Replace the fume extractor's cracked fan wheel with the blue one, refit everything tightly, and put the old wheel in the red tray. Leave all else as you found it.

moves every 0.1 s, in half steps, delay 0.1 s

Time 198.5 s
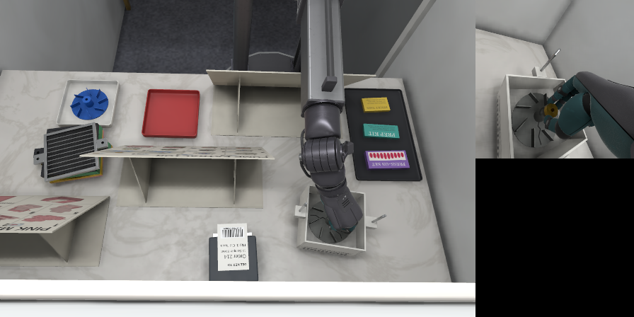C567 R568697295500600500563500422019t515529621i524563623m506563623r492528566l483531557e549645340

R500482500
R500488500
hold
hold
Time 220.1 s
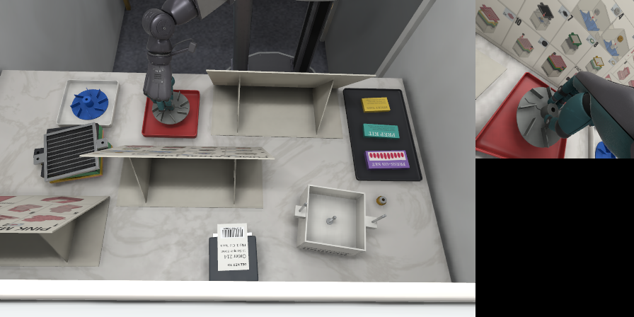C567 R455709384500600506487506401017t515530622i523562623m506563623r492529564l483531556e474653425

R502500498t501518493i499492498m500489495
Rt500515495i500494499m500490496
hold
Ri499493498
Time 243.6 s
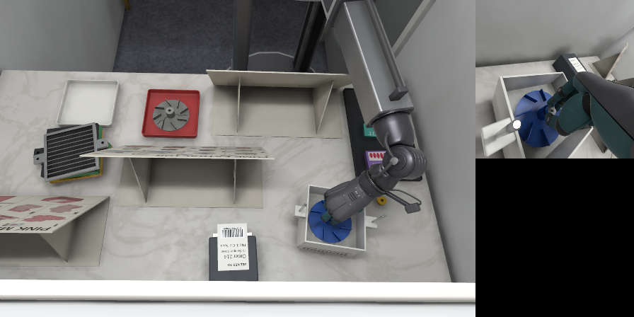C567 R569701296500600500412500453011t515534622i523560622m506559623r492528564l483531557e587649337

hold
R502504498
hold
R500504500
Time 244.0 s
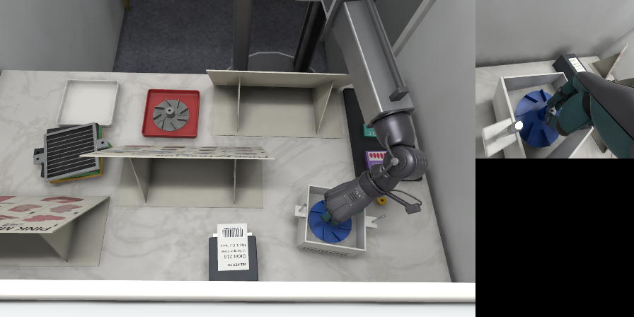C567 R569701296500600500412500453011t515534622i523560622m506559623r492528564l483531557e587649337

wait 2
R500506498t501508497i499496499m500496498
Rt500503499i500499499m500499499r500500499
Rt500499500i500501500m500501500r499500500
R500504498r499500500
Rt500499500i500501500m500501500r500500499
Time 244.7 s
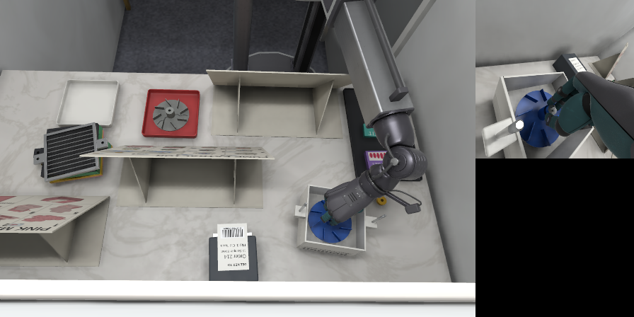C567 R569702296500600500412500453013t515533622i524561623m506561623r492528565l483531557e587649337

Rt500499500i500501500m500501500r501500500
R498498500t500497500i500503500m500503500
R500492502t500494500i500507500m500508500r500500503l500500504
R512472506500502500500t500491500i500510500m500512499l500500505
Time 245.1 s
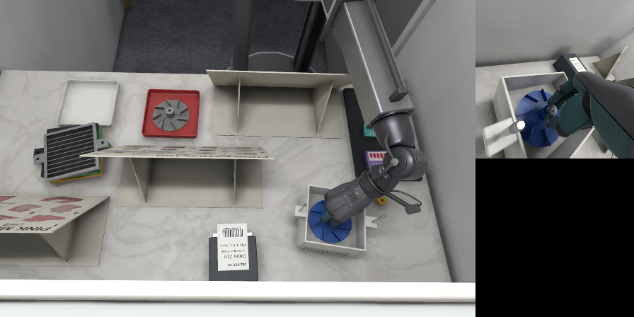C567 R569701296500600500412500453018t514531622i524563623m506563623r493528565l483531557e587649337

R528454513500504500500m500509500r499502509l499501509
R553454524500504500500i500505500l500501506
R573468534502504500500r499501505
R583482539502498500500r499501503l500501502
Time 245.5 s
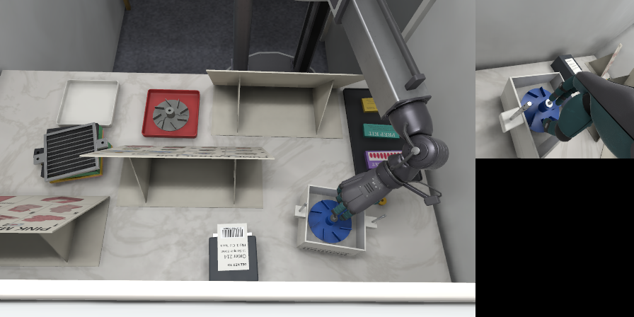C567 R578693300500600500411500455035t514523622i524573623m506574623r492530574l482532565e593642339

R587496537500492500500m500499500r500501503l500501502
R591510535500484500500r500501503l500501502
R587520533502478500500l500500504
R579538528502478498500l500500504
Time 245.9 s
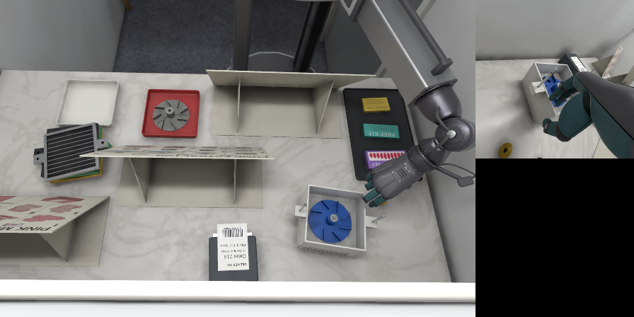C567 R597693308499600500415499448035t514522622i524573623m506573623r492531577l482533567e609641348

R569556524500480498500
R549572518500486498500
R530578511500490498500
R514574504
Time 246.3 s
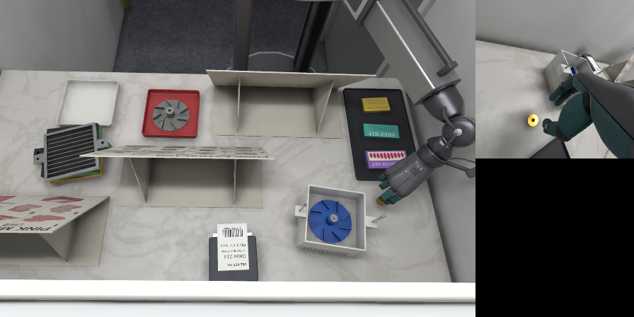C567 R610706313500600500422500437035t514522622i524573623m506573623r492531578l482532570e619651355

R504560502
R500532500
R498510500500500500500
hold
